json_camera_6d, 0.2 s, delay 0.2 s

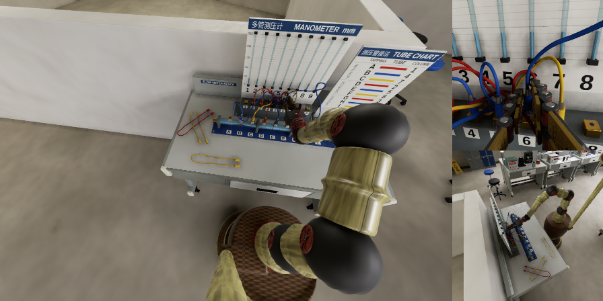R 349 -286 867, -3 -79 61, 100 -4 0, 12. Base. Camera 755, 0 -50 -87
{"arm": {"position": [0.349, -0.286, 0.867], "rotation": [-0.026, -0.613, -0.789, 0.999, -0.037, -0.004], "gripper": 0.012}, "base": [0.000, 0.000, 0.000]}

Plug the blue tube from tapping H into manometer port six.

{"arm": {"position": [0.349, -0.279, 0.862], "rotation": [-0.025, -0.613, -0.790, 0.999, -0.037, -0.004], "gripper": 0.000}, "base": [0.000, 0.000, 0.000]}
